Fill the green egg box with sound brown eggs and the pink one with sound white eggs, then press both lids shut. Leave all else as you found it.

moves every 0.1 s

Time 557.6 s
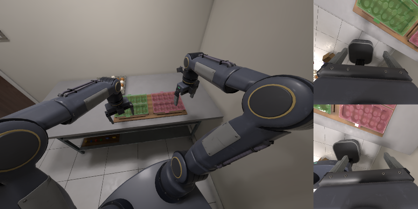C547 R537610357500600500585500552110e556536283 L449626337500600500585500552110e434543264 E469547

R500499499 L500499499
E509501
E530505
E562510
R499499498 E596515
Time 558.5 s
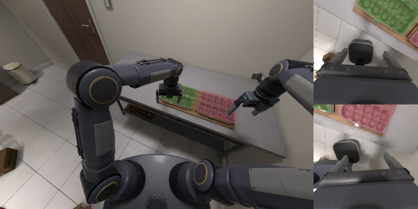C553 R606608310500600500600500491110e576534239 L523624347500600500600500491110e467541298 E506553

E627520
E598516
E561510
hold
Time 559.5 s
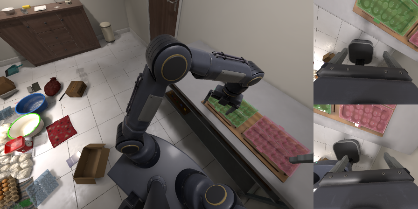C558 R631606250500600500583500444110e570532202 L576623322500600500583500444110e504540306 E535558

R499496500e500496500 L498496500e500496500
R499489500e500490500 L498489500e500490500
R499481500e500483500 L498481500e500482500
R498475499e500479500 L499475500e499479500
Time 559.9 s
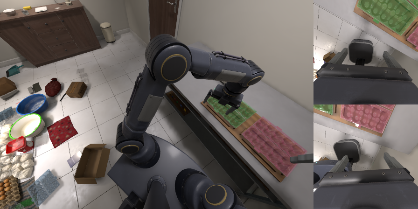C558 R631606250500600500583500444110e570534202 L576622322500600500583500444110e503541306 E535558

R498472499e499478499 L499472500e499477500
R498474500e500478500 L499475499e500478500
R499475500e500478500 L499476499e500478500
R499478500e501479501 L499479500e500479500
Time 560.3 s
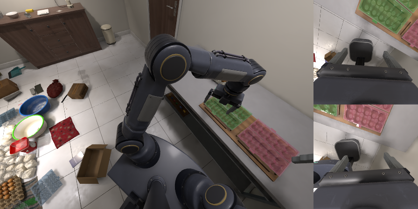C558 R631604250500600500583500444110e570533201 L576621322500600500583500444110e503541306 E535558

R499479500e500479500 L499479500e500479500
R498479500e500478500 L499479500e500479500
R498478499e500478500 L498478499e500478500
R499478499e500478500 L498478500e500478500
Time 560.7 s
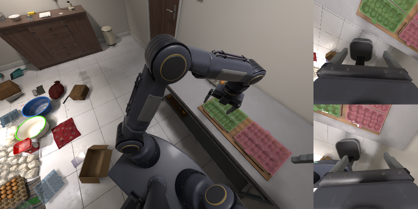C558 R631605250500600500583500444110e570533201 L576621322500600500583500444110e503541306 E535558

R499481500e501479501 L498481500e501479501
R499487500e501481501 L499487500e502483501
R498495500
hold
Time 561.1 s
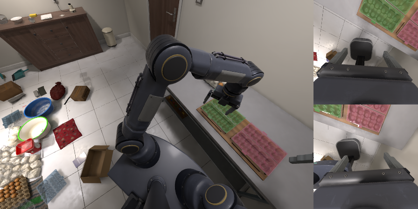C558 R631607250500600500583500444110e570532202 L576623322500600500583500444110e504540306 E535558

hold
hold
hold
B500500499
B502502494
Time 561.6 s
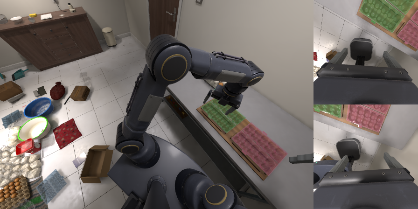C558 R631606250500600500583500444110e570532202 L576623322500600500583500444110e503540306 E535558

B504505485
B507509476
B510512468
B513514460
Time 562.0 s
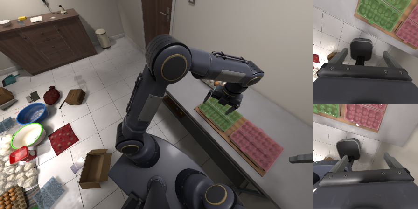C558 R631606250500600500583500444110e570532202 L576623322500600500583500444110e503540306 E535558

B515517450
B517519444
B520522436
B521523432
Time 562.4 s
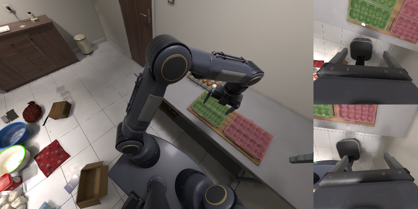C558 R631606250500600500583500444110e571532202 L576623322500600500583500444110e504540306 E535558

B523525426
B525527421
B527528417
B527529414
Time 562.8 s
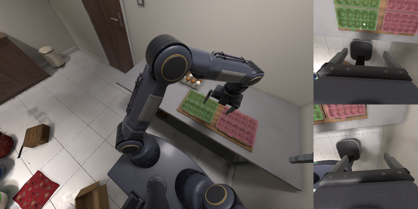C558 R631606250500600500583500444110e571532202 L576623322500600500583500444110e504540306 E535558

B527529414
B527529413
B527528415
B527528415
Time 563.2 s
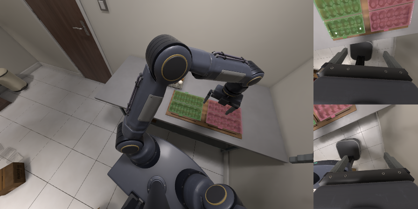C558 R631606250500600500583500444110e571532202 L576623322500600500583500444110e504540306 E535558

B526528417
B525527421
B523525427
B522523431
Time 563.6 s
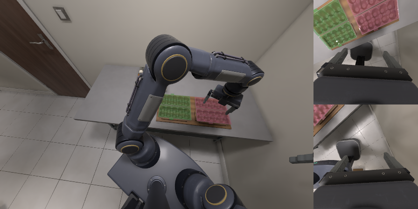C558 R631606250500600500583500444110e571532202 L576623322500600500583500444110e504540306 E535558

B520521437
B517519444
B515517451
B513515457
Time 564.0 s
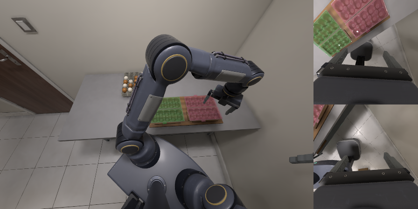C558 R631606250500600500583500444110e570532202 L576623322500600500583500444110e503540306 E535558

B510512467
B507509475
B504505485
B502502494
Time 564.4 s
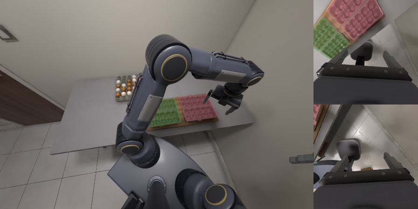C558 R631606250500600500583500444110e570532201 L576623322500600500583500444110e504540305 E535558

hold
hold
hold
L491500504500499500500
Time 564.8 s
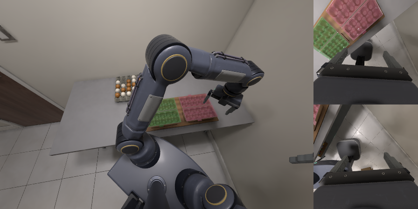C558 R631606250500600500583500444110e570532202 L576623322500600500583500444110e503540306 E535558

L481500510500497500500
L467500519500495500500
L457500525500493500500
L451501528500492500500
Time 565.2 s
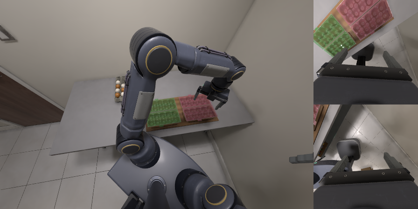C558 R631606250500600500583500444110e570532202 L562623330500600500587500450110e495537307 E535558

L450501528500492500500
L449501529500492500500
L449501529500492500500
L449501528500492500500
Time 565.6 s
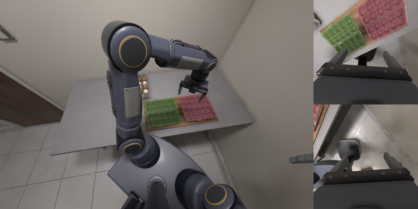C558 R631606250500600500583500444110e571532202 L542624342500600500592500461110e480534309 E535558

L449501529500492500500
L450501529500492500500
L450501529501492500500
L451501528501492501500
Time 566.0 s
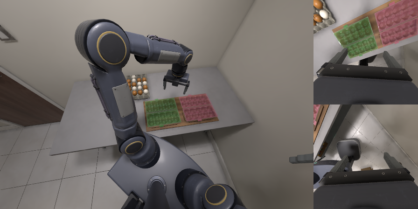C558 R631606250500600500583500444110e571532202 L521625353501600500596499471110e468533308 E535558

L450501528500492501500
L449502529500492500500
L449502528500492500500
L449501528500491500500
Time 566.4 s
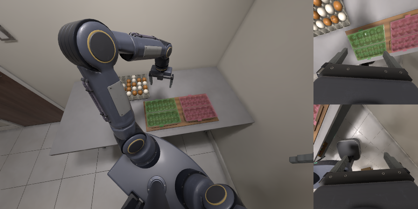C558 R631606250500600500583500444110e571532202 L501626365500600500598500483110e461533307 E535558

L450501528500491500500
L450501529501492500500
L451501528501492501500
L450501528500492501500
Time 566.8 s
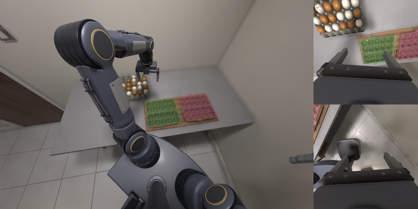C558 R631606250500600500583500444110e571532202 L480626377500600500600500495110e458534309 E535558

L450501528500492500500
L449501529501492500500
L450501529501492500500
L451501528500492500500
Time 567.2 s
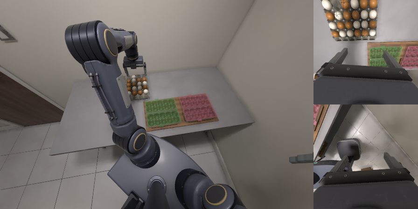C558 R631606250500600500583500444110e571532202 L459627389501600500600499506110e458537316 E535558

L452502527500492500500
L452502527501492501500
L453501526501492501500
L463500521501494500500
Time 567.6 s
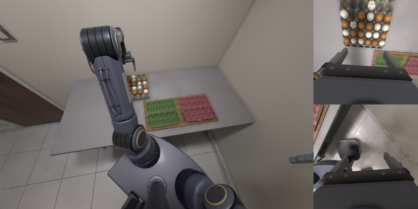C558 R631606250500600500583500444110e571532202 L440628400500600500598500518110e458543326 E535558

L475500514500496500500
L489500506
hold
hold
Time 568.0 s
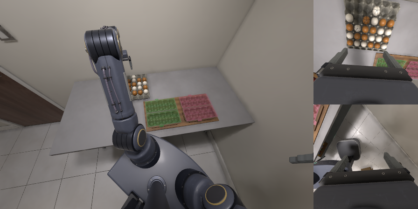C558 R631606250500600500583500444110e571532201 L436628402500600500598500520110e456547330 E535558

hold
L499499499
L498500498501500500460
L495505496501500499460
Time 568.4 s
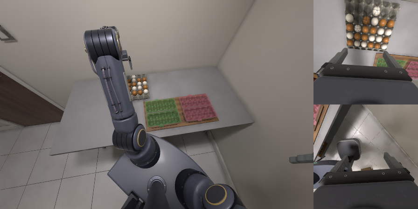C558 R631606250500600500583500444110e571532201 L435628402500600500598500520107e456546330 E535558

L490512492501500498460
L481524486500500496460
L474533482501501494460
L470539480501501494472
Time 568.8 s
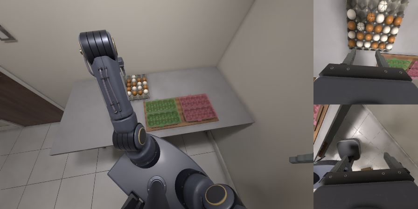C558 R631606250500600500583500444110e571532202 L427640396507600501598493519053e452547330 E535558

L470539479502501494500
L471541479502501493500
L473541481502501492500
L476544483501500493500
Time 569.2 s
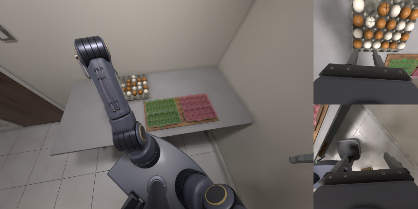C558 R631606250500600500583500444110e571532202 L415657388517598503597483517043e443553333 E535558

L481544487501500495500
L490536492501501496500
L496525496
L499512498501500499500
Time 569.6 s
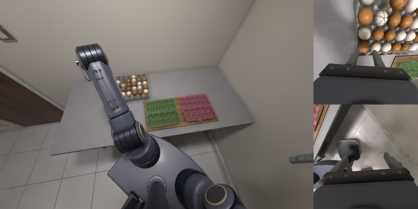C558 R631606250500600500583500444110e571532202 L412671386522598504596478516043e437562338 E535558

L500503499
L500499499
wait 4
L501498498
hold
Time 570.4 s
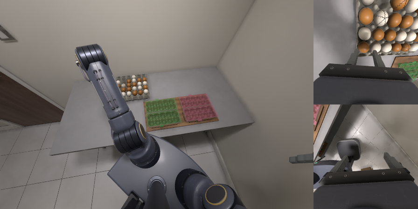C558 R631606250500600500583500444110e571532202 L412672385522597504596477517043e436562338 E535558

L500498499
hold
hold
L500507499
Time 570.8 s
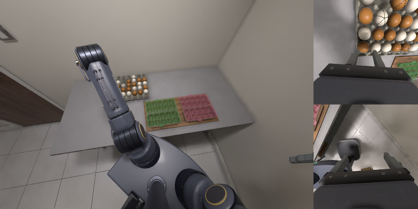C558 R631606250500600500583500444110e571532202 L412671386522597504596478517043e436562338 E535558

L501515499
L501520499499500500500
L500519499
L500513499
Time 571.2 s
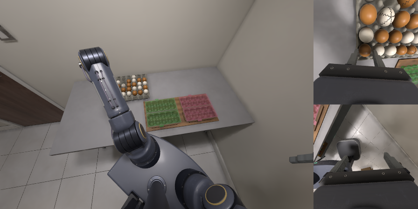C558 R631606250500600500583500444110e571532201 L412679385522597503596478517043e435566341 E535558

L500507499
hold
hold
L500499499500500500497
hold
